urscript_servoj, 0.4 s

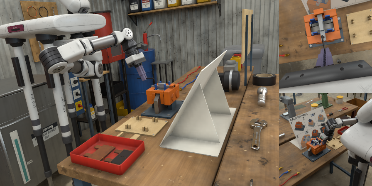R joints 78 104 -59 143 -77 88 68, 567 -1 157, 37 1 -93, 4 -100 0, 4. Torso joints 580. Base. Camera 1107 -963 400, -49 82 -28, 87 48 -11
servoj([1.3579, 1.8200, -1.0256, 2.4962, -1.3358, 1.5420, 1.1881])
rq_move(246)
set_torso([0.580])
set_base([0.000, 0.000, 0.0000])

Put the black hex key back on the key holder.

servoj([1.3693, 1.8023, -1.0154, 2.4888, -1.3246, 1.5507, 1.1186])
rq_move(255)
set_base([0.000, 0.000, 0.0001])
